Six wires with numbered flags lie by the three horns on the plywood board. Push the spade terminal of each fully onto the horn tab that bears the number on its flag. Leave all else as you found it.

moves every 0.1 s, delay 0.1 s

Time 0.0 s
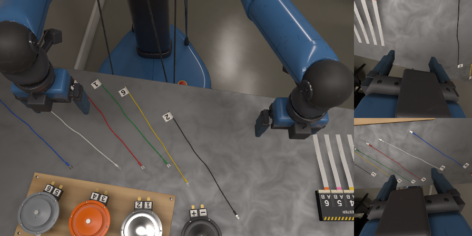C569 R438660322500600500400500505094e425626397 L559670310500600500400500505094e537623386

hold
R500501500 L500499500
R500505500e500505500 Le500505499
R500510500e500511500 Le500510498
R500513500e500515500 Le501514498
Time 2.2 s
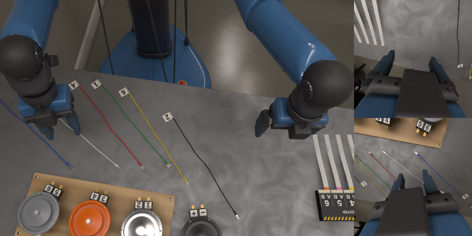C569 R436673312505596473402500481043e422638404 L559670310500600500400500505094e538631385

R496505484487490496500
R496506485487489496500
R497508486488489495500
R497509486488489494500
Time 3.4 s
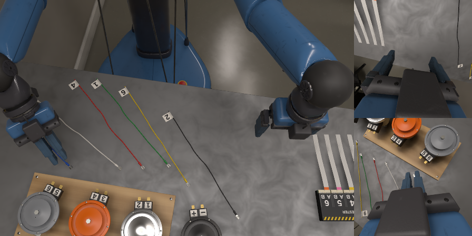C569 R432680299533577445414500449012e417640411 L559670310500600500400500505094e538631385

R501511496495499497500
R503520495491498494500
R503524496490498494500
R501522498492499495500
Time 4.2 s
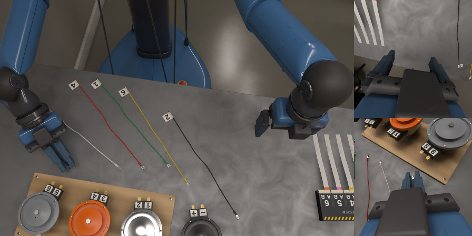C569 R433693297541564435416500446012e417641413 L559670310500600500400500505094e538631385

R500502500
R500502500501500500497
hold
hold
R500502501500500500497
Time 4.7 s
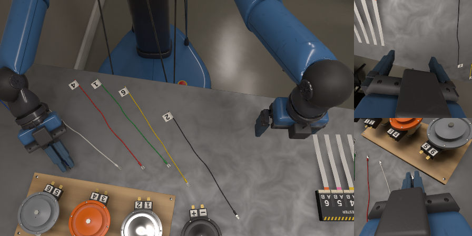C569 R433693297541564435416500446008e417641413 L558670310500600500400500505094e538631385

hold
hold
hold
hold
R500497500501504500504
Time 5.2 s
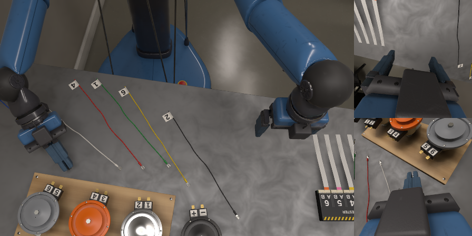C569 R433693297541564435416500446004e417641413 L559670310500600500400500505094e538631385

R500492499501508500500
R500488498500511500500
R500488499500514500500
R500488499500516500500
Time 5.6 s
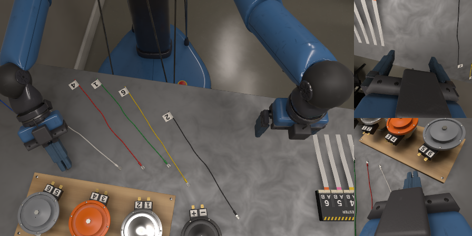C569 R433690296534564432410500456004e418641416 L558670310500600500400500505094e538632385

R500487499500516500500
R500487499500516500500
R500488498500516500500
R501488497500517500500
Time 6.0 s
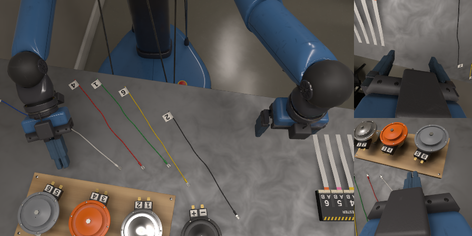C569 R433685296517565425402500478004e419642419 L559670310500600500400500505094e538631385

R501488497500517500500
R502488496500516500500
R502489496500516500500
R502489495500516500500
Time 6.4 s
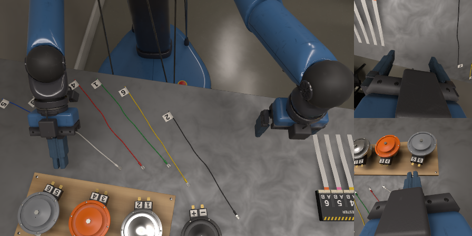C569 R434680294498565424400500503004e421642418 L559670310500600500400500505094e538631385

R502491494500516500500
R503494492500516500500
R503497491500516500500
R501499493500513500500
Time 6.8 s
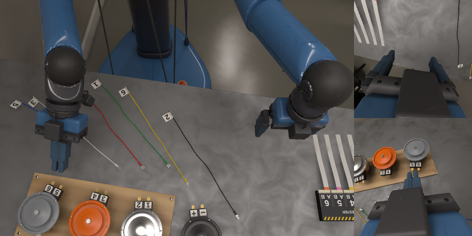C569 R435676291477564427405500530004e426640409 L559670310500600500400500505094e538632385

R500501495500509500500
R499501498500505500500
R500500500
R500500500
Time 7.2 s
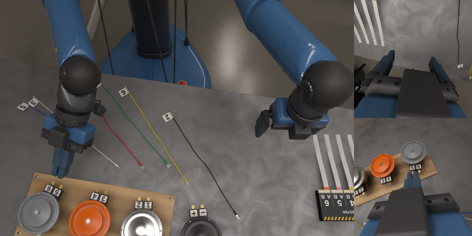C569 R435676289468564430409500541004e428639406 L559670310500600500400500505094e538632385

hold
hold
R501508499
R502516497
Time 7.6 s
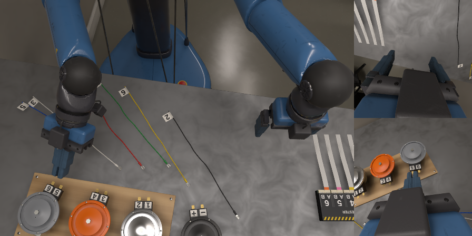C569 R435676289468564430409500541004e428639406 L559670310500600500400500505094e538632385

R500515496
R499509496
R498504496
R498501496
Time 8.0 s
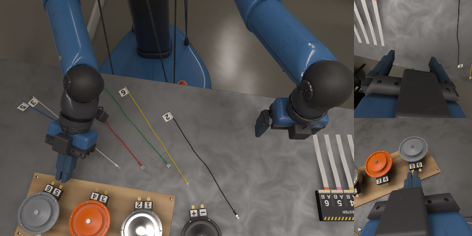C569 R435682287468564430409500541004e428638404 L559670310500600500400500505094e538632385

R498500496
R498500496
R497500495
R497500495
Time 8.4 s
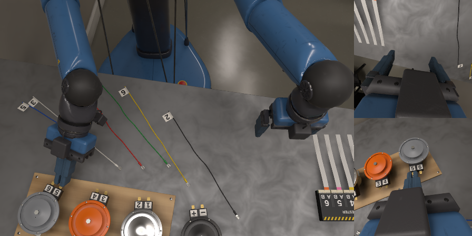C569 R434682285468564430409500541004e428637402 L559670310500600500400500505094e538631385

hold
hold
hold
R497500494
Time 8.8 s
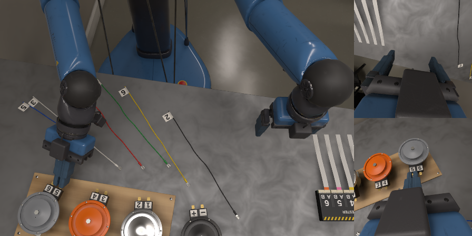C569 R434682285469565431409500541004e428637402 L559670310500600500400500505094e538632385

R496500491498500501500
R495501489497500501500
R495501487496500502500
R494501486495500502500 L499501498
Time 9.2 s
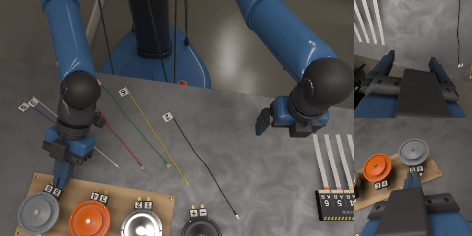C569 R433683284468563430409500541004e428637401 L559670311500600500400500505094e538631385

R494501485495500502500
R494502485494500502500
R494503486494500502500
R494504486494499502500
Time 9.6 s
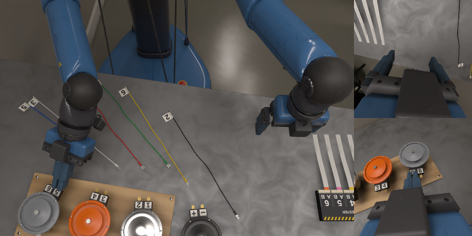C569 R433682283467559427409500541004e428637401 L559670311500600500400500505094e538632385

R494504486495499502500
R496503490496500501500
R498501495
R500501500
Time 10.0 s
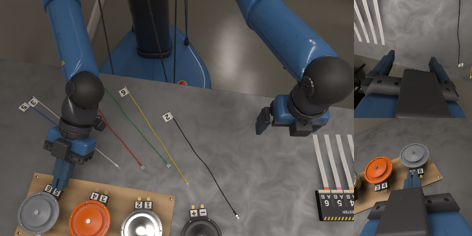C569 R433682283466555424409500541004e428638403 L559670310500600500400500505094e538632385

R501500503
R501500503 L500499500
R502500504 L500499502
hold
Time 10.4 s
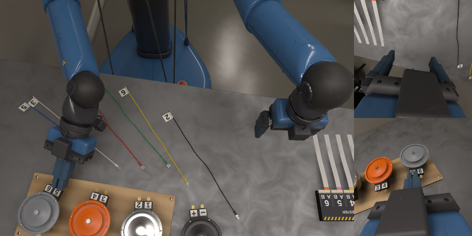C569 R433682283466554423409501541004e428638404 L558670310500600500400500505094e538632384

hold
R502500504501500500510 L501499501
R502500504501500500508 L501499501
hold
L500499500
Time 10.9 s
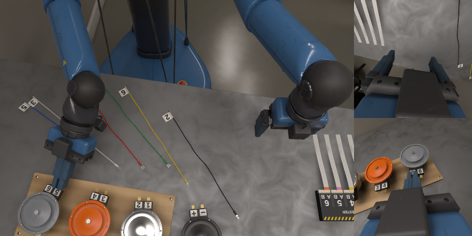C569 R433682283466554423409500541004e428638404 L558670310500600500400500505094e538632385

hold
hold
R500499500
R502493501501498500500
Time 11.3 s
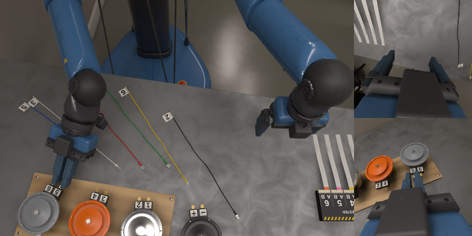C569 R434682285466554423409500541012e428638404 L559670310500600500400500505094e538632385

R505486504502494499500 L500500500
R509484507503490499500
R512486508504486499500
R514489507504484499500
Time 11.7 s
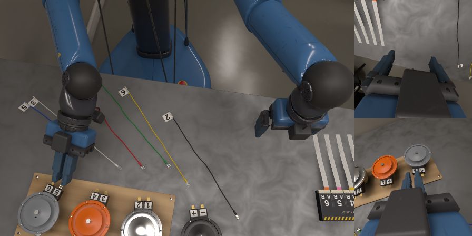C569 R437677286475558422405500530012e426640409 L559670310500600500400500505094e538632385

R516492507505483499500
R518495507505483499500
R518497507505483500500
R519499507505483500500
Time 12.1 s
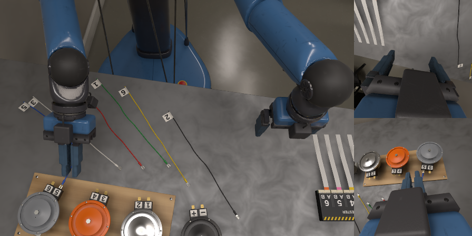C569 R443674289494563422400500508012e425640412 L559670310500600500400500505094e538632385

R519501508505483500500
R519503509505483501500
R519504508504483501500
R519505507504483501500
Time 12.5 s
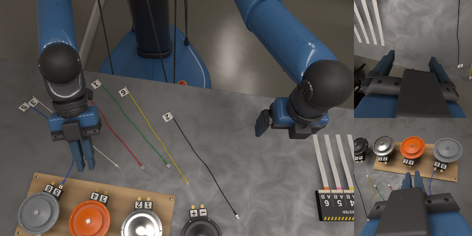C569 R451674293512569428402500483012e424641412 L559670310500600500400500505094e538632385

R518508507505483501500
R516510507505483502500
R514511507505484502500
R511510505504487501500
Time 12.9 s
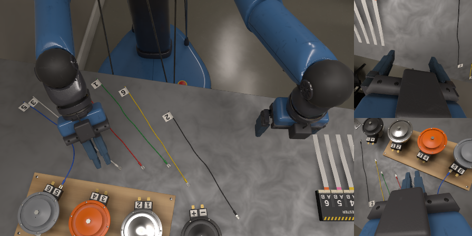C569 R460678296530574440411500455012e424640408 L559670310500600500400500505094e538632385

R508508503502491501500
R504505502501495501500
hold
hold
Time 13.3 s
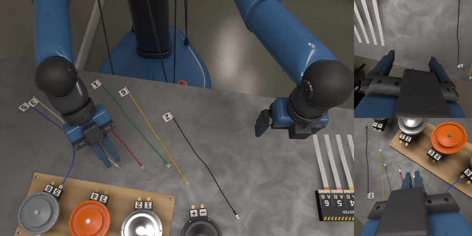C569 R463681297535576446416500445012e424639407 L559670310500600500400500505094e538632385

R502510498496498497500
R503521495492496494500
R502523497491496493500
R501520499492497494500
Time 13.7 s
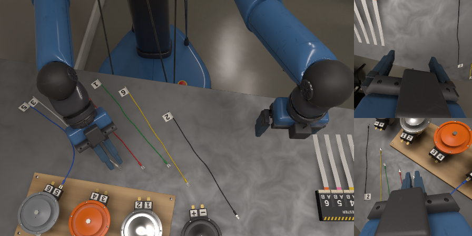C569 R464687296542570442419500442012e423640408 L559670310500600500400500505094e538632385

R500515500495499496500
R499510500
R499505500499500500500 L500500500
hold
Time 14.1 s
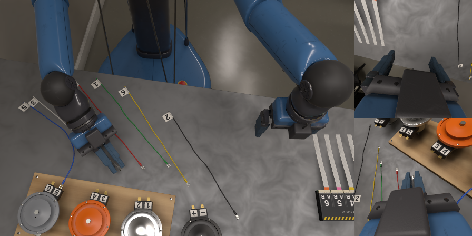C569 R464693296546564439420501440012e423640409 L559670310500600500400500505094e538632385

hold
R501501500500500500497
hold
hold
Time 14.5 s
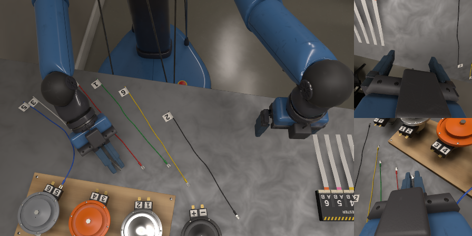C569 R464693296546564438420500440008e423640409 L558670310500600500400500505094e538631385

R500501500501500500497
hold
R500501500500500500500
R500500500
R500495499501502501500
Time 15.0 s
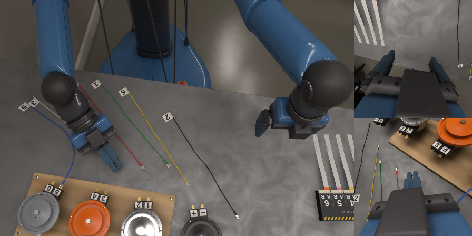C569 R464693296546564439420500440004e423640409 L559670310500600500400500505094e538632385

R500490498503505502500
R500486497505509503500
R500485497507512505500
R499485496508513505500
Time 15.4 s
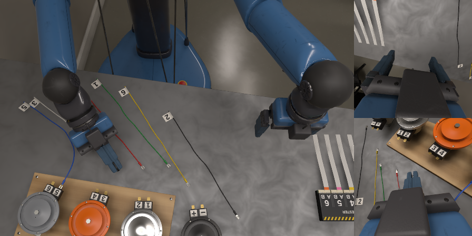C569 R464689295540568438416500446004e424640409 L558670310500600500400500505094e538632385

R499485495508513504500
R498486495508514504500
R498486494509514504500
R498486494509514503500
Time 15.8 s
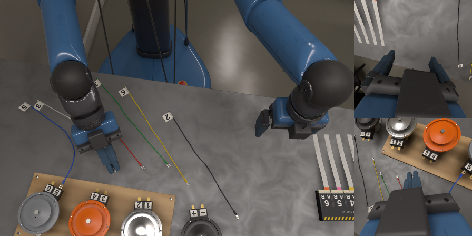C569 R463682293520579442406500467004e428637402 L559670310500600500400500505094e538632385

R498486493509514502500
R497488493509513502500
R497488492509513502500
R497489491509513501500
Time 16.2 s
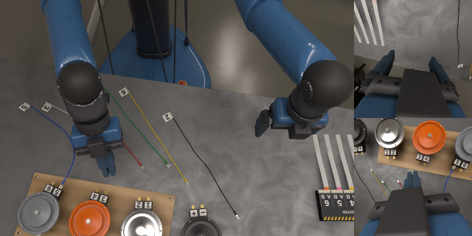C569 R462677289506587450401500487004e432633393 L559670310500600500400500505094e538632385

R497490489509513500500
R496491488509513500500
R495493487509513500500
R495495487509513499500
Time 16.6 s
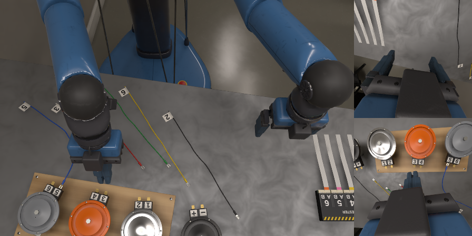C569 R460673285498592461400500505004e435627384 L559670310500600500400500505094e538632385

R496497487508513499500
R497500489507511499500
R497501493505507499500
R498500497502504499500
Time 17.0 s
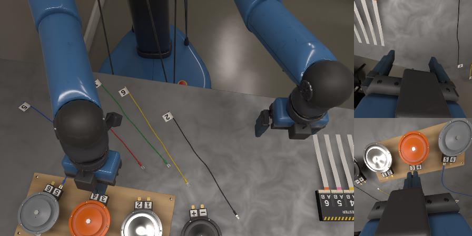C569 R458672279493596474403500525004e438615370 L559670310500600500400500505094e538632385

hold
R500499500
hold
R500501501500500500504
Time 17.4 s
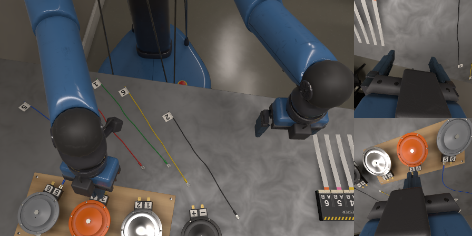C569 R458672279493597475404500527004e438615370 L558670310500600500400500505094e538632385

R503510505
R505519509499500500500
R504518507
R501511503
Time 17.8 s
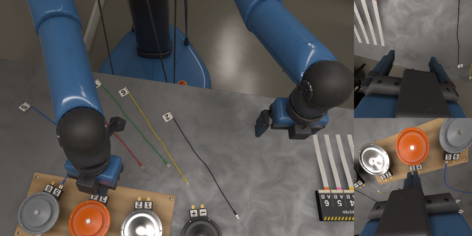C569 R459677281493597475404500528004e438617371 L559670310500600500400500505094e538632385

R500506499
R499504498
R499502496
R499502496
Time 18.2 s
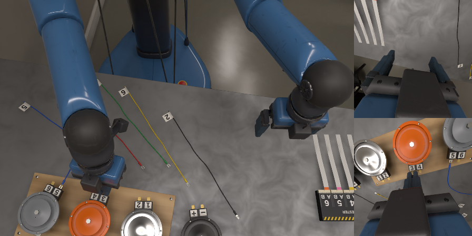C569 R459681281493596475404500527004e439616371 L559670310500600500400500505094e538632385

R499503496
R499503496
R499502496
hold
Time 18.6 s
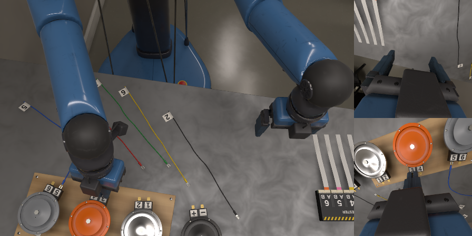C569 R459681280493597475404500527004e439615369 L559670310500600500400500505094e538631385

hold
hold
R498505494
R497507491497500501500
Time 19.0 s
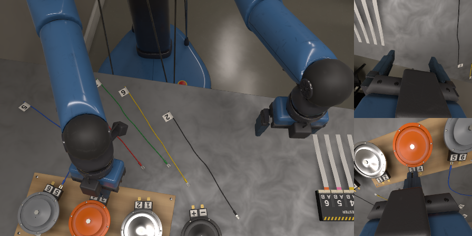C569 R459681280493597476404500527004e439614369 L559670310500600500400500505094e538632385

R497509489496500501500
R497511488495500501500
R497511487495500501500
R496510488495500501500 L499502496
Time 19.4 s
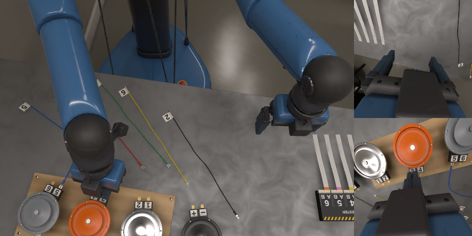C569 R459682279492596473404500527004e439614369 L559669311500600500400500505094e538631385

R496512488494500501500
R496513488493500501500
R497512490494500501500
R497512491494500501500
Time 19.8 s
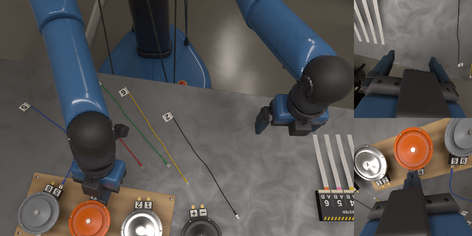C569 R459682278491594468404500527004e439615370 L559669311500600500400500505094e538632385

R498508493
R499504496 L500503494
R500501500
R501498503
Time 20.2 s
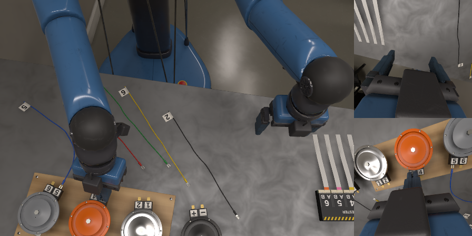C569 R459682278490593464404500527004e439618373 L559670311500600500400500505094e538632385

R501497503
hold
hold
hold
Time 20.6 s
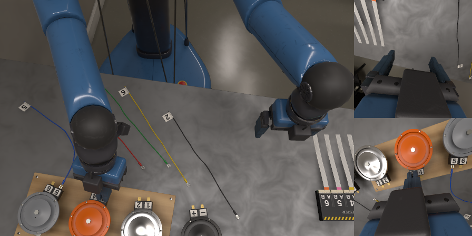C569 R459682278490592463404500527004e438620375 L558670310500600500400500505094e538632385

R501497504501500500510
R501497504501500500508
R501498503
R500498502500500500500
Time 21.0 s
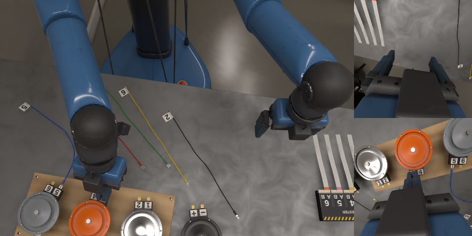C569 R459682278490592463404500527011e438620376 L559670310500600500400500505094e538632385

R500498501
R501492499499498500500
R502485498498495500500
R507483503496491501500
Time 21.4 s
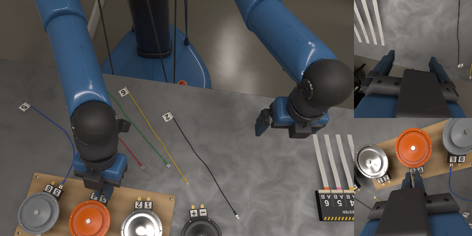C569 R459680279490592462403500526012e438621376 L559670310500600500400500505094e538632385

R512486510494488501500
R515491516493486501500
R517496518493486501500
R516500518493486500500
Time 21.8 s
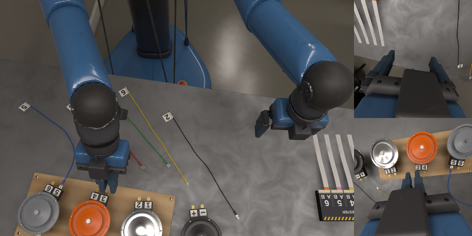C569 R465674283497588453400500506012e437629387 L559670310500600500400500505094e538632385

R516503518493485500500
R515506518493485499500
R514508517494486499500
R514510517494486499500
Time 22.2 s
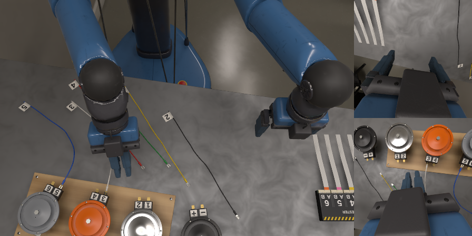C569 R472676291509583444401500484012e434635398 L559670310500600500400500505094e538632385

R513511516493486498500
R510511512495489498500
R506508507496492498500
R503505503498496499500
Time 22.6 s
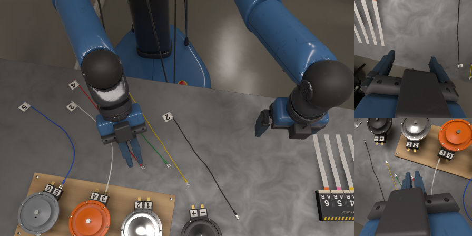C569 R477680297521577440406500466012e431638405 L559670310500600500400500505094e538632385

hold
hold
hold
R501510498495500498500
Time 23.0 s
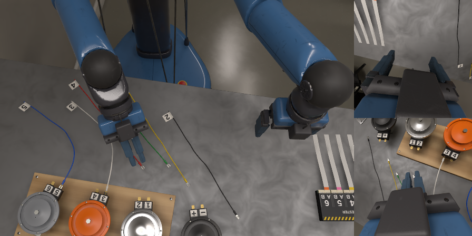C569 R477681297523577440407500464012e431638405 L559670310500600500400500505094e538632385

R502521496490500496500
R501524498489500496500
R500520499491500496500
R500515500495500497500
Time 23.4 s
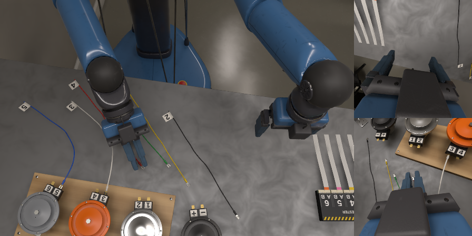C569 R478689296526567431407500464012e430639408 L559670310500600500400500505094e538632385

R500511501498500499500
R500506501
hold
hold
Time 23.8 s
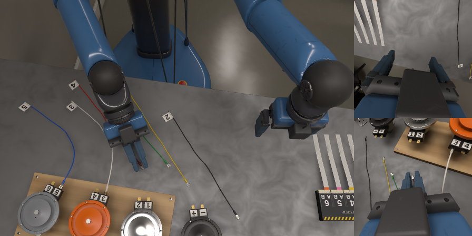C569 R478693296528564428407500464012e429639409 L559670310500600500400500505094e538632385

R500501500500500500497
hold
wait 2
R500501500501500500497
hold
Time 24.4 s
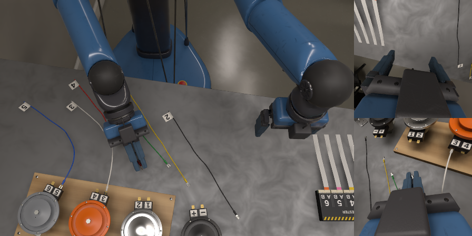C569 R478693296528564428407500464004e429639409 L559670310500600500400500505094e538632385

hold
hold
R500499500
R499492499502502501500
R497484498504505502500
